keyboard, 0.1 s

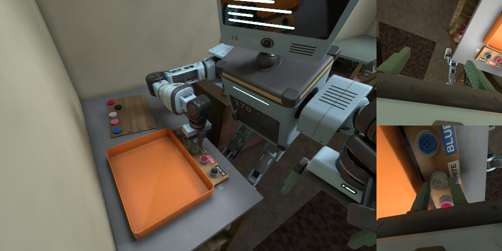R 47 567 529, -1 100 0, 87 1 49, 37. L 253 329 144, 0 100 -1, -62 1 78, 110. Base. Camera 628, 2 65 76, 100 -3 0

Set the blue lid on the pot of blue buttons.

R> a1 r3
